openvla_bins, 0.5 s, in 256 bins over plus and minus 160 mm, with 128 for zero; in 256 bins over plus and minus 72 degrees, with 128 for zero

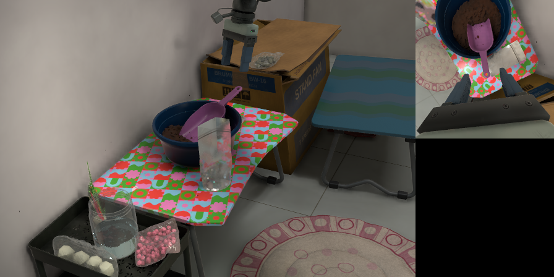R 80 -217 1592, -14 93 35, -67 -35 66, 66. Camera 1120, -6 -86 -51

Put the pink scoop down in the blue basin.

129 111 120 128 128 128 178
